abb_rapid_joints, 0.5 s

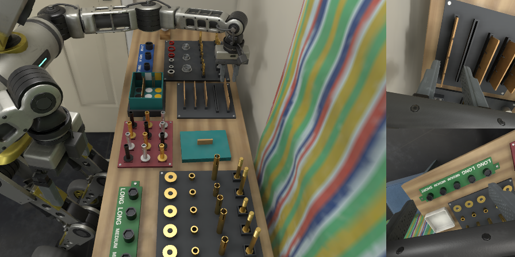R joints 127 68 -93 111 -64 113 -131, 342 -307 270, 0 0 -100, 0 100 0, 110. L joints 91 23 -82 33 -97 96 -68, 617 294 105, 0 0 -100, -98 -21 0, 33. Torso joints 334. Base. Camera 619 -617 777, -9 68 -72, 99 17 4
T_ROB_R: MoveAbsJ [126.7,67.9,-92.8,111.5,-64.4,113.3,-131.4], vmax, fine, tool0;
T_ROB_R: g_MoveTo 110.0;
T_ROB_L: MoveAbsJ [91.1,23.3,-81.8,33.1,-96.6,95.7,-68.5], vmax, fine, tool0;
T_ROB_L: g_MoveTo 32.6;
Set_torso [334.4];
Set_base [0.0,0.0,0.0];

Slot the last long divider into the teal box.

T_ROB_L: MoveAbsJ [89.9,22.2,-82.2,31.0,-97.2,93.9,-69.5], vmax, fine, tool0;
T_ROB_L: g_MoveTo 35.6;
Set_base [-0.2,0.0,0.0];
